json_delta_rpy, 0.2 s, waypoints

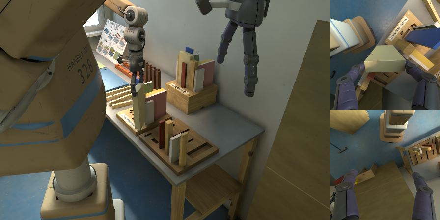R 391 -122 576, 0 0 -100, 0 100 0, 126, tips 0 -74 146, 0 74 147. L 225 438 251, 1 -2 -100, 38 92 -2, 82, tips 0 50 146, 0 -49 146. Base. Camera 185 -550 779, 14 83 -55, 99 -15 1

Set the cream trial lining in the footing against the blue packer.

{"right": {"position": {"x": -0.4, "y": 0.3, "z": 0.3}, "rotation": {"roll": 0.0, "pitch": -0.1, "yaw": 0.0}}, "left": {"position": {"x": -58.0, "y": 90.6, "z": 0.0}, "rotation": {"roll": -1.7, "pitch": 1.1, "yaw": 29.7}, "grip": 0.54, "thumb": {"thumb_x": 0.0, "thumb_y": -35.9, "thumb_z": -6.3}, "index": {"index_x": 0.0, "index_y": 50.3, "index_z": -12.9}}, "base": {"forward": 0.0, "left": 0.3, "turn_left": 0.0}}
